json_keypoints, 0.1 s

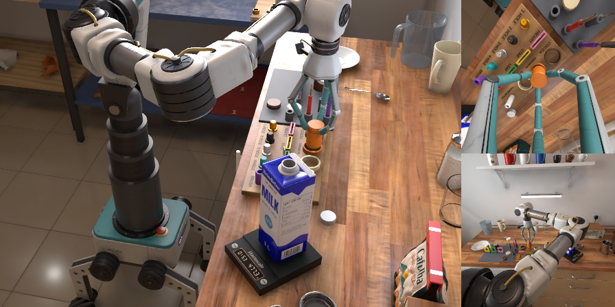R 564 -168 1004, 0 0 -100, 97 25 0, 34, tips 0 -22 199, 22 12 200, -20 12 199. Base. Camera 582 -1231 1770, -16 76 -63, 98 21 0
{"arm": {"points": [563.6, -167.9, 1123.6, 537.4, -174.5, 1003.6, 589.9, -161.0, 1003.7], "thumb": [0.0, -21.9, 199.3], "index": [21.5, 12.5, 199.6], "middle": [-20.3, 12.3, 199.5]}, "base": [0.0, 0.0, 0.000]}

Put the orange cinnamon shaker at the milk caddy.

{"arm": {"points": [562.6, -168.5, 1120.4, 543.7, -173.2, 1000.3, 581.6, -163.4, 1000.4], "thumb": [0.0, -11.2, 196.8], "index": [5.4, 3.5, 194.5], "middle": [-4.3, 4.2, 194.4]}, "base": [0.0, -0.1, 0.000]}
